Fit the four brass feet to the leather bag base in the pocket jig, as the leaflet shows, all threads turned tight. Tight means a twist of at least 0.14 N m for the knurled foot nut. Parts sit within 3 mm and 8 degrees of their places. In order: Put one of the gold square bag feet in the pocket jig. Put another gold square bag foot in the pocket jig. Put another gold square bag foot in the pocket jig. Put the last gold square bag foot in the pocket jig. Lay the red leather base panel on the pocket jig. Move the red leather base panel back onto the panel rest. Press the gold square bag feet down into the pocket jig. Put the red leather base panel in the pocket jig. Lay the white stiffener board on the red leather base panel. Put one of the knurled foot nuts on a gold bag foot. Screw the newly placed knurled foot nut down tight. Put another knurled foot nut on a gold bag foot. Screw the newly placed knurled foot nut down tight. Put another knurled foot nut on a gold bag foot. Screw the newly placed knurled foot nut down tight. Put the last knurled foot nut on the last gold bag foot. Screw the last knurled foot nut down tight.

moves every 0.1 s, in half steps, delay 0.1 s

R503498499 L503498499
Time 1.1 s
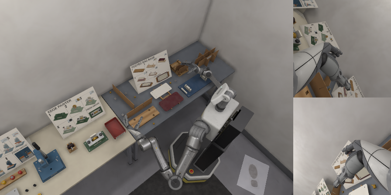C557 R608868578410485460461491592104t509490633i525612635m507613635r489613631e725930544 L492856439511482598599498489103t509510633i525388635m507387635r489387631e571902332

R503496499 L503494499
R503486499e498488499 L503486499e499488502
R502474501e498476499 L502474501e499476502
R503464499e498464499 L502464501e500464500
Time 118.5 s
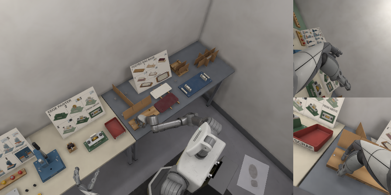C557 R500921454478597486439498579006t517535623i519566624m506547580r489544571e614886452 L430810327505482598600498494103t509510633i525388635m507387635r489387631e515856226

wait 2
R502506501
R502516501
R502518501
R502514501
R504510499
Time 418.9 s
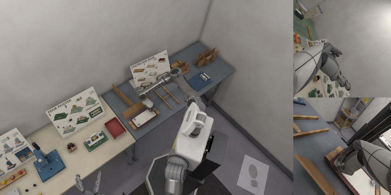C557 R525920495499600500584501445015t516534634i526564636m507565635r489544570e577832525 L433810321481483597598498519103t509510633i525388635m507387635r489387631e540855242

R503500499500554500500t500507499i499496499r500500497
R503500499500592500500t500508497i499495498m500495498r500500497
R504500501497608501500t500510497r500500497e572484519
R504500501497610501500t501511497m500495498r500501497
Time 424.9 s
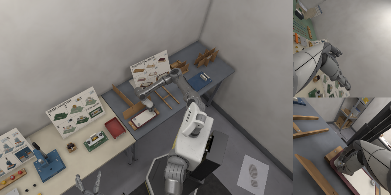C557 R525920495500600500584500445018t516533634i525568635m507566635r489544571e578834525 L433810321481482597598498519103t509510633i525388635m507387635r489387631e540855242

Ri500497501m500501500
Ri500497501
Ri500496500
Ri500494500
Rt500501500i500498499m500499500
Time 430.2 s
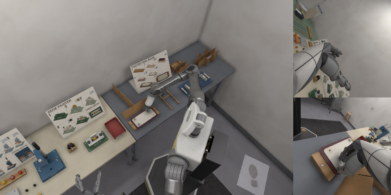C557 R525920495499600501455500411025t515530634i525571636m506571635r489544569e610826529 L433810321481483597598498519103t509510633i525388635m507387635r489387631e540856243

Rr500499502
R503498499501500498500i500499500m500499500r500499502
Rt500503501i500496500m500496500
R500498500t501504501i500495500m500495500r500500501
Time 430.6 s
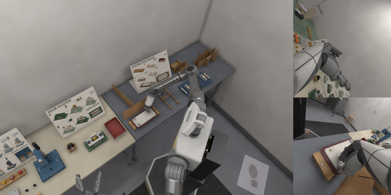C557 R526920495499600500458499409025t515530634i525571636m506571635r489543570e609827529 L433809321481482597598498519103t509510633i525388635m507387635r489387631e540856242

Rt501504500i500495500m500495500
Rt501506500i500494500m500495500
Rt500501500i500494500m500499500
Ri500496500
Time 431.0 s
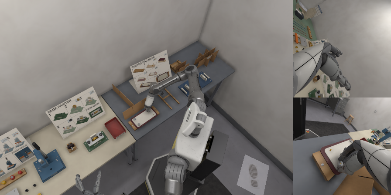C557 R525920495500600500458500409016t516533635i525565636m506566636r489543571e608827529 L433810321481483597598498519103t509510633i525388635m507387635r489387631e540856242

Rt501510497i499496498m500495498r500500499
Rt502521493i499492497m500490496r500500497
Rt502523492i498491496m500489495
Rt502522492i498490496r500500497
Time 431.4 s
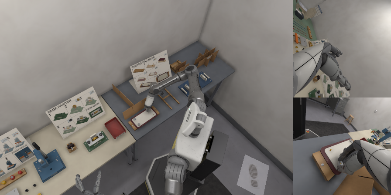C557 R525920495500600500458500409013t516535634i526563636m507564635r489543569e608827529 L433810321481483597598498519103t509510633i525388635m507387635r489387631e540856242

R503498499500522500500t502521493r500500497
R502498501502552501500t502522492i498489496m499489495r500500497
R502498501502570501500t502523492r500500497
R503498499499574502500t502525491i498487496m499488495r500501497
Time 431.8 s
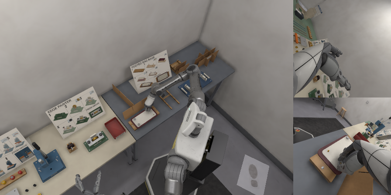C557 R525920495501600501437501422012t516536634i526564635m506564635r489543566e612826528 L433810321481482597598498519103t509510633i525388635m507387635r489387631e540856242

R501498496499576502500t503527489i497485494m500487494r500501497
R501498496499576502500t503528489r500501497
R501498496501576504500t503528489
R501498496501576504500t503528489r500501498
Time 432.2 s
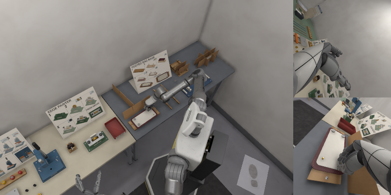C557 R525920495501600500406501466011t516536634i526563635m506563635r489545562e624832525 L433809321481483597598498519103t509510633i525388635m507387635r489387631e540855242

R501498498501576503500t503529488
R501498498502578501500t503529488i497487495r500502499
R501498498502578501500t503529488
R500498500502578501500t503528488
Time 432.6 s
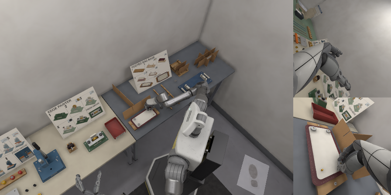C557 R525920495500600499402500521011t516536634i527562635m507563635r489546560e635855511 L433809321481483597598498519103t509510633i525388635m507387635r489387631e540855242

R500498500502578501500t503528489
R500500500502578501500t503528489
R500500500502576501500t503528489
R500498500503576499500t503529488
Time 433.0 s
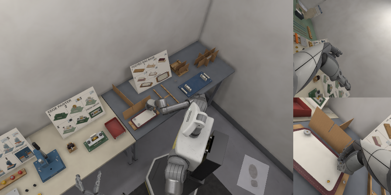C557 R525920495499600499423500564011t516536634i527562635m507563635r489547560e633877494 L433810321481483597598498519103t509510633i525388635m507387635r489387631e540856243

R500498500501556498500t503529488
R500498500501526498500t503529489
Rt503529488
Rt503529488i496489495m499485493
